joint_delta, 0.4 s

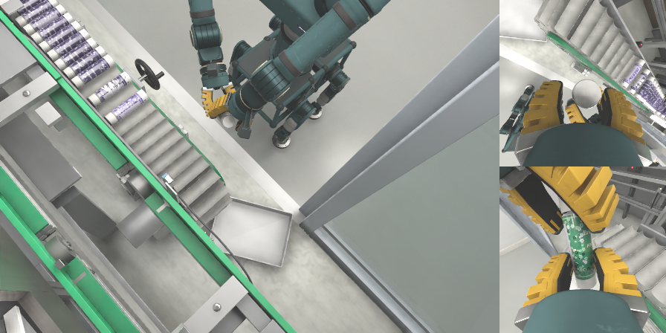R joints -4 55 20 102 -52 -18 -1, 606 157 417, 43 79 -45, 88 -48 0, 31. L joints 2 30 -1 98 -3 33 25, 622 195 461, 31 -27 -91, 43 -82 38, 54. Torso joints 107. Camera 949 476 1359, -29 -16 -94, -71 69 10

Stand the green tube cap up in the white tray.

R500500500500500500500495 L500500500500500500500473
